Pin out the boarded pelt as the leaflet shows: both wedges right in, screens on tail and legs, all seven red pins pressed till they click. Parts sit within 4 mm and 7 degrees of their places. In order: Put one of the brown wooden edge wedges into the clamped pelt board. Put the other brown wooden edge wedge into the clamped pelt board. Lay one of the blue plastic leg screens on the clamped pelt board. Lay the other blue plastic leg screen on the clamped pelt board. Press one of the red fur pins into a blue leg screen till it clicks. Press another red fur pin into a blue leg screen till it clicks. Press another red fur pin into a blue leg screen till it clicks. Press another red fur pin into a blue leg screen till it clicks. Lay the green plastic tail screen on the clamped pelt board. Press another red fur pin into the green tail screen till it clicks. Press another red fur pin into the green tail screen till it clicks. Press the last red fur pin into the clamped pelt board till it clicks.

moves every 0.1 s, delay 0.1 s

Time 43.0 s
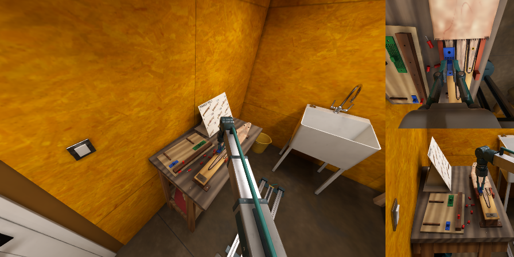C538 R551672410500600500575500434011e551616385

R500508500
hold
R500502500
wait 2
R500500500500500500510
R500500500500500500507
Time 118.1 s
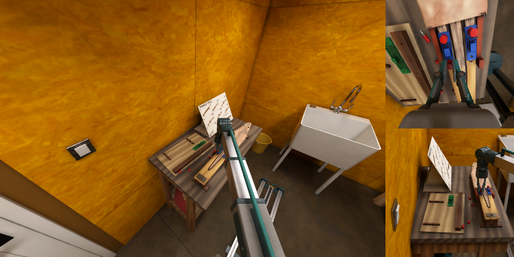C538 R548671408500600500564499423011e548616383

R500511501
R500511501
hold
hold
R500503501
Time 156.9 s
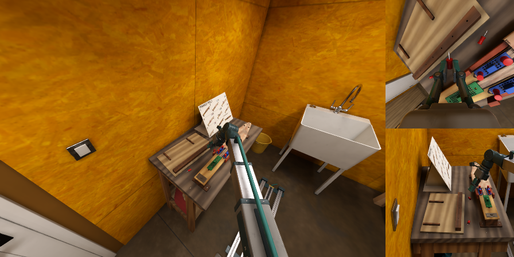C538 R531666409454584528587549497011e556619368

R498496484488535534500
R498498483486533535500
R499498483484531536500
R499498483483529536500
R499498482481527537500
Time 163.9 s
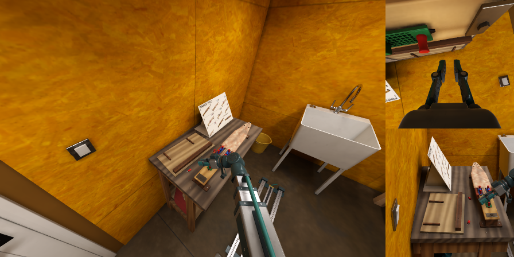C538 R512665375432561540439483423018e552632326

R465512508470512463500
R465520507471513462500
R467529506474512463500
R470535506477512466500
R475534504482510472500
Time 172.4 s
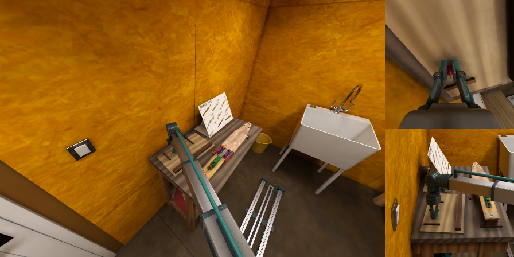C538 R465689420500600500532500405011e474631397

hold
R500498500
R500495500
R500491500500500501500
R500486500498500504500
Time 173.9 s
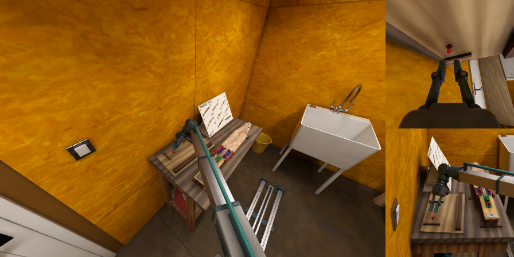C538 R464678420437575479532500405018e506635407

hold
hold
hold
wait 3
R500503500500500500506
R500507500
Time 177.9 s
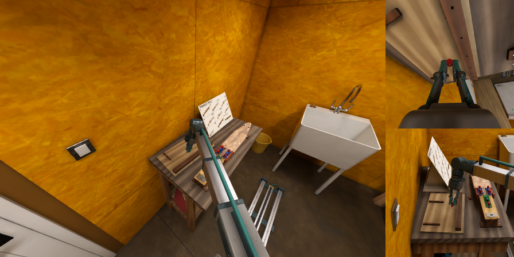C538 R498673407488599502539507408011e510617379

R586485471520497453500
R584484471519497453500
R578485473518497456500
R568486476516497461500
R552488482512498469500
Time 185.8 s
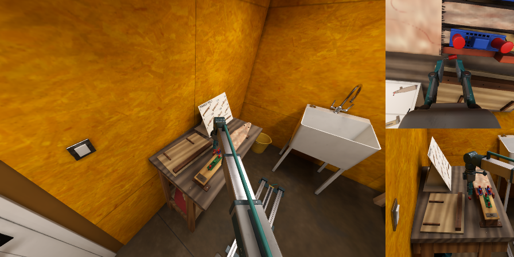C538 R546683429500600500447500415034e546627405

R500514501500488500500
R500516500500490500500
R500517500500493500500
R500516500
R500514500
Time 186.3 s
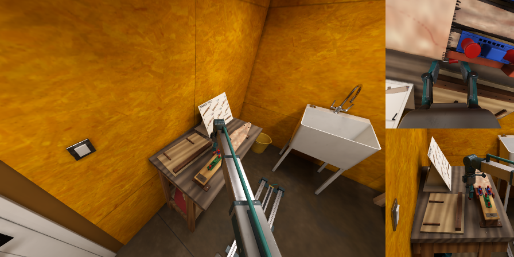C538 R545688426500600500458500409048e545631402

R500511500
R500508500
R500505500
hold
hold
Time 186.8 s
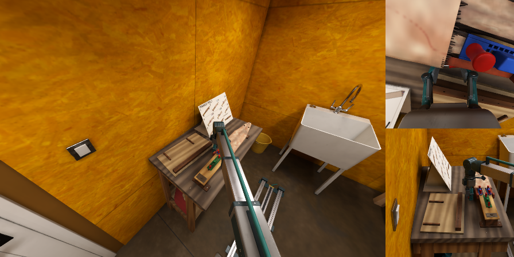C538 R545692426500600500459500409049e545634402

hold
R500500500500500500488
hold
hold
hold
hold
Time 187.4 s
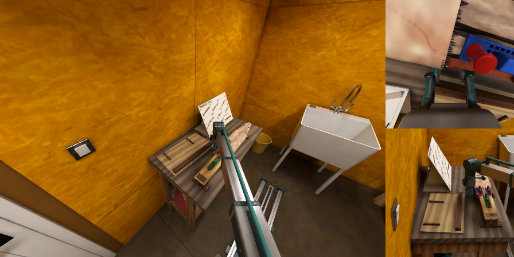C538 R545692426500600500459500409039e545634402

hold
R500500500500500500496
R500497500
R500494500
R500487500
R499481501
R495475506501502500500
R490472514501505500500
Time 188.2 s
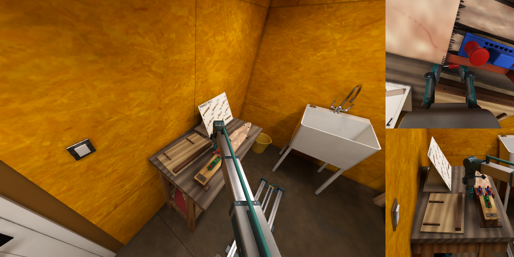C538 R545688427500600500459500409039e545630402

R480474527501510499500
R471480540501514499500
R464492549501518499500
R462504552502519499500
R468514545502516499500
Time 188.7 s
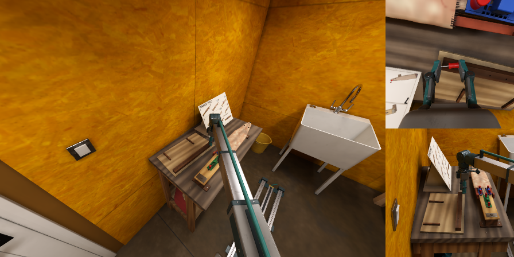C538 R536681442501600501446501416039e536625419

R476521534502512499500
R485521520
R492518510501504500500
R497513504
R499509501
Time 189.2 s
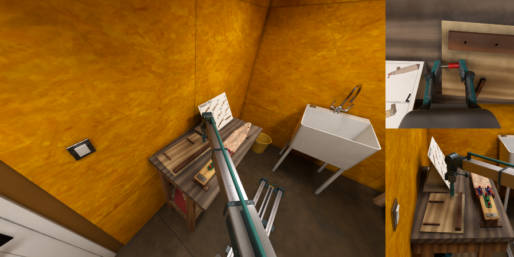C538 R528687450503600502434504425039e529630424

hold
hold
hold
hold
R500500500500500500510
R500500500500500500506
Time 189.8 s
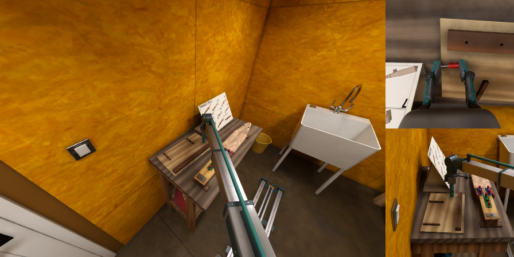C538 R528689450503600503434504425039e529631424

hold
hold
R500498500
R500496500
R500491500500498499500
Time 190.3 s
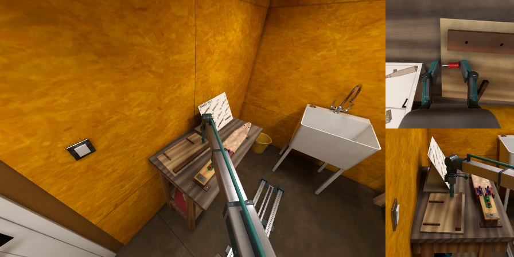C538 R528688450502600503434504425047e529631424

R500485500501495499500
R499480499502488497500
R499478499503480496500
R498479498504470493500
R498483497504462491500
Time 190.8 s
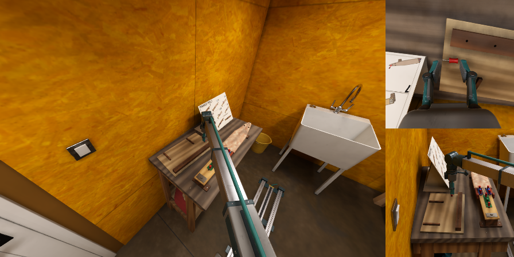C538 R528682450505600505445507417045e527626423

R497487497504456488500
R497490497504453486500
R497494497503452485500
R497497497502452484500
R497499496501452483500
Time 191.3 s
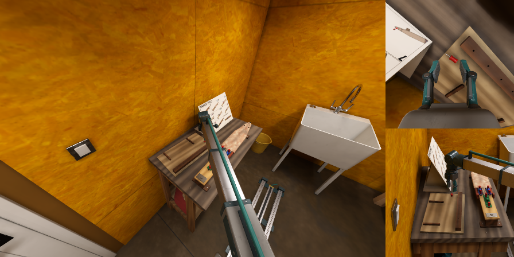C538 R527679452516597518511516402045e522624417

R497499496500453481500
R497499496500455481500
R498499497499460482500
R498500498498467484500
R498500498498475488500
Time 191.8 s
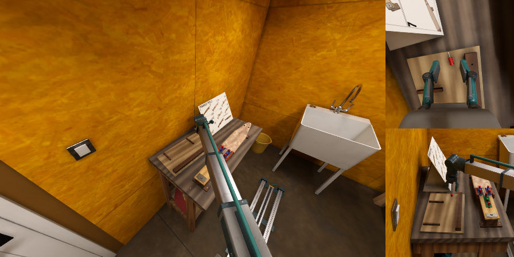C538 R526679450524593529563508422045e517626410

R499500499499484492500
hold
R500500500500496498500
hold
hold
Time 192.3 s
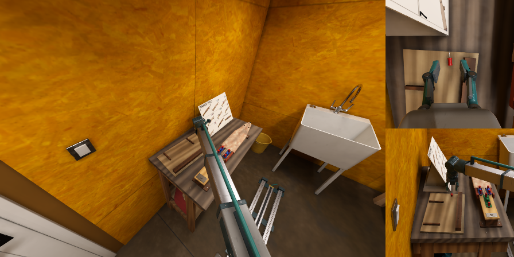C538 R525677447528591532575500434045e514626404

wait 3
R500503500500500500479
R500507500
R500514500
R500520500
R500523500
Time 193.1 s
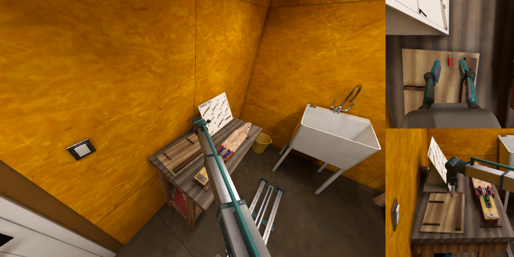C538 R526681450527591532577500436030e515630407

R500523500
R500518500
R500513500
R500508500
hold
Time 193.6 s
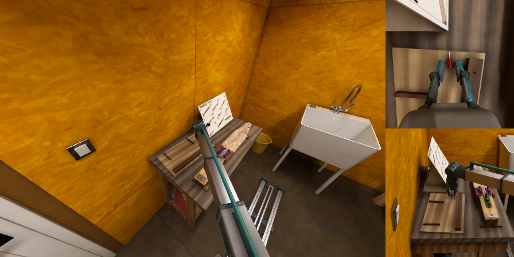C538 R525687447528591532575500434024e514635404

hold
hold
hold
R500500500500500500476
hold
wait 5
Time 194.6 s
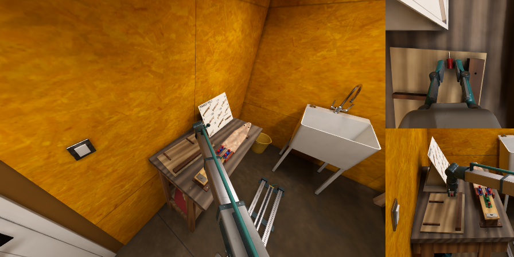C538 R525688447528591532575500434021e514635404

hold
hold
hold
R500498500
R500496500
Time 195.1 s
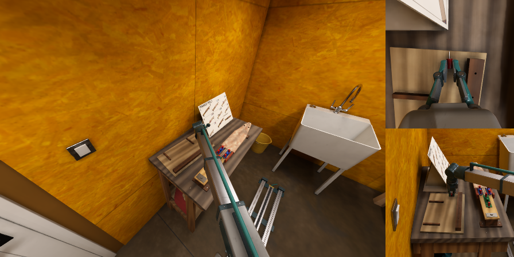C538 R525688447528591532575500434011e514635404

R500491500
R500485500
R504478502501501501500
R510473504503504503500
R522471509507509508500
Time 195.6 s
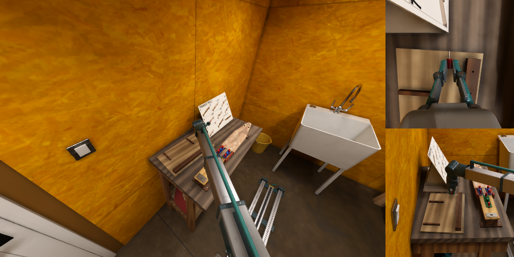C538 R527683451527591533576501435011e516631407

R536470515511515514500
R551472521515521520500
R564473527518526526500
R572475530519529530500
R577478532519531533500
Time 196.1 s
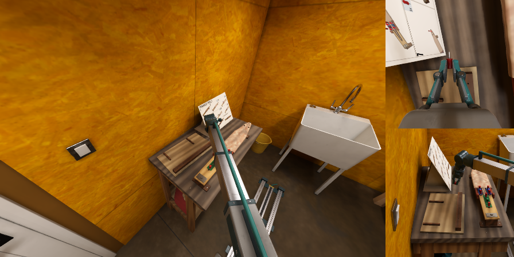C538 R546672459513589544551532420011e539622409

R579483532518531535500
R579488533517530537500
R579493533515529538500
R579496533514529539500
R580498532512528541500
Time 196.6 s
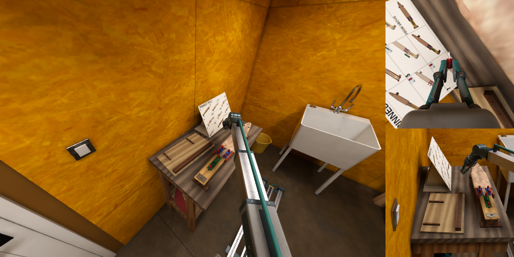C538 R576668472493579561493561421011e576623412

R580498532510527542500
R580498532509525543500
R580498532508523544500
R579498532506522545500
R580498532505520545500
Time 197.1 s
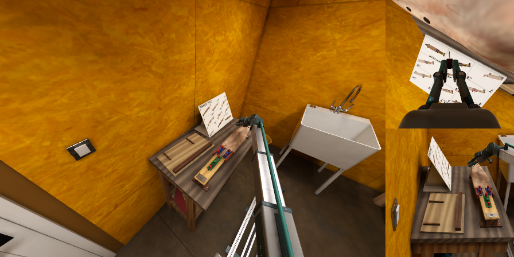C538 R603667483477563574440550438011e606630417

R576498531504518544500
R570498528503515541500
R557499523502511535500
R543498517501508526500
R528499511501505517500
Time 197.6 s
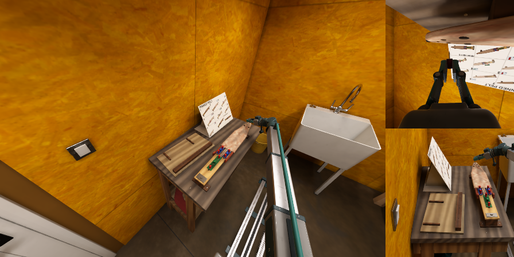C538 R631665490465543583410510457011e638638419

hold
R506500502500501504500
hold
hold
hold
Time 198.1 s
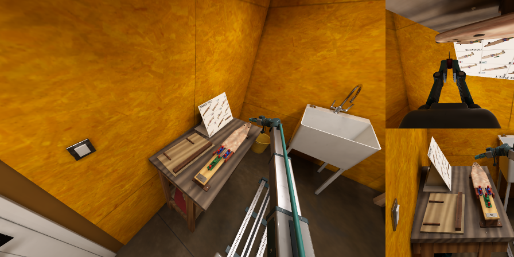C538 R636665491463539584408500460011e646641421

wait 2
R500502500
R500504500
R500506500
R500508500
R501510500
R501512499
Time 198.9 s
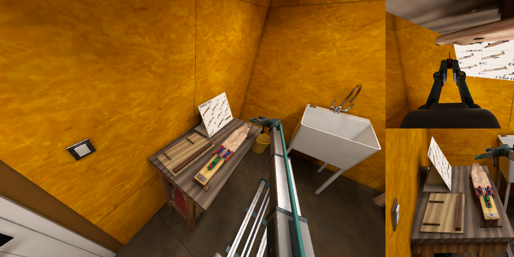C538 R636667491463539584408500460011e646643421

R501511499
R500509500
R500507500
hold
R500503500
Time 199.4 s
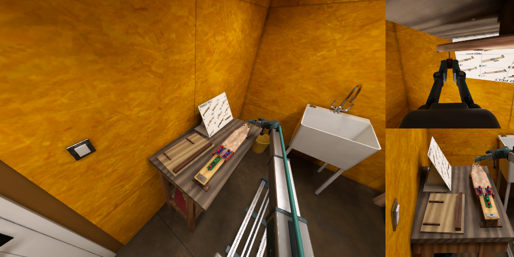C538 R636671491463539584408500460011e646646421

hold
hold
hold
R500503500
R500506500
R500510500
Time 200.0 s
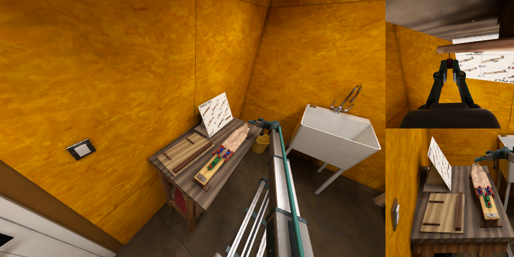C538 R636672496461539584409500458011e647648426

R500514500
R500515500
R500512500
R500512500
R500510500
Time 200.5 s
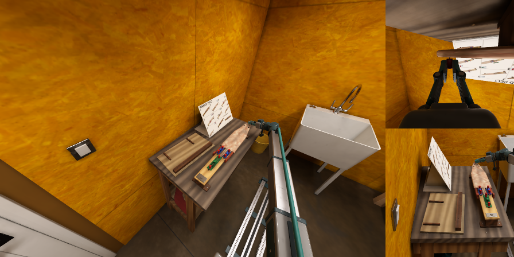C538 R636675497461538584409500458011e647651426

R500504500
R500499500
hold
hold
R500499500
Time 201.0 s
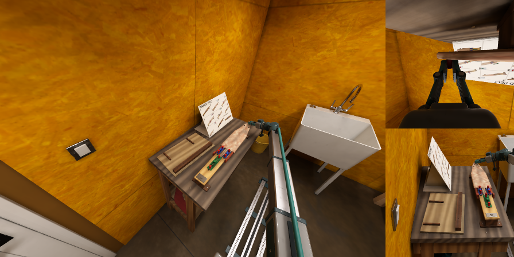C538 R636674491463539584408500460011e646649421

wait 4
R501498500
hold
hold
R501498500500500500539
hold
hold
hold
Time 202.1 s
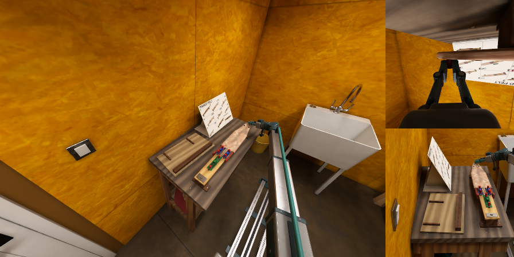C538 R637673491463539584408500460015e647648421

hold
hold
hold
hold
R499499500
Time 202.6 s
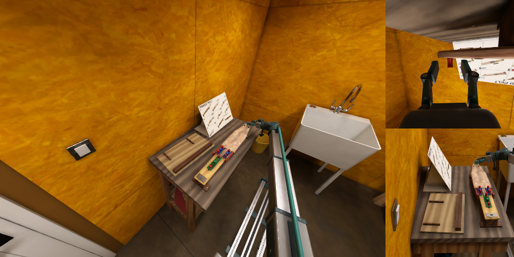C538 R636675496461539583409500458050e647650426

R500496500
R499491499
R499485497498500499500
R497476491494500497500
R495466483488500494500
R491457472481500491500
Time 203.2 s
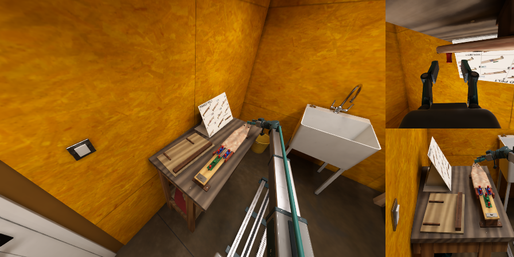C538 R636669490463543583408500460050e645640420

R487451461474500488500
R486450456470500486500
R487453456469501486500
R490461462473501488500
R493470471479501491500
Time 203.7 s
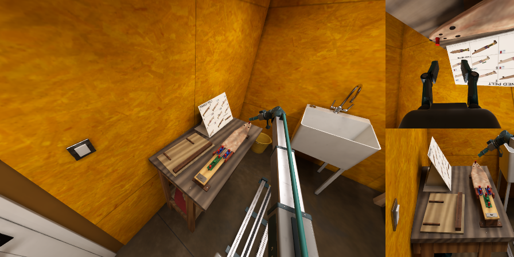C538 R631652480471573562409500458050e636609422

R496481481486500494500
R497490490
hold
R499499499499500499500
hold
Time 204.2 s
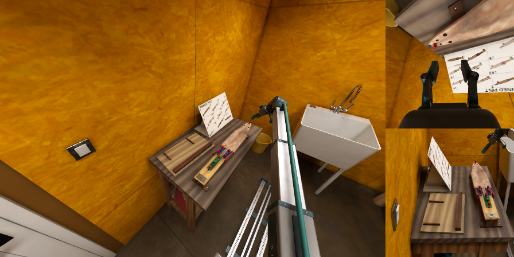C538 R629645474477583550409500458050e633601422

hold
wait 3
R500501500
hold
hold
hold
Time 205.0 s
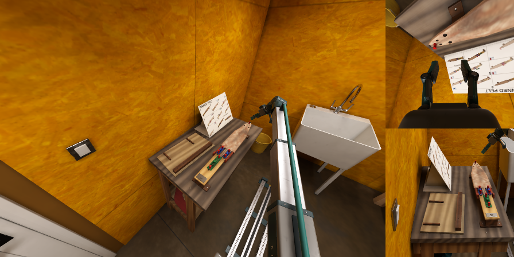C538 R629644469478583551408500460050e632600418

hold
hold
hold
hold
hold
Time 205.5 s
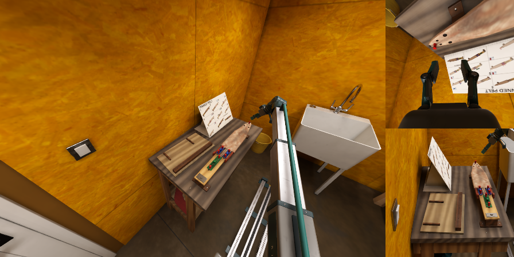C538 R629644469478583551408500460050e632600418

hold
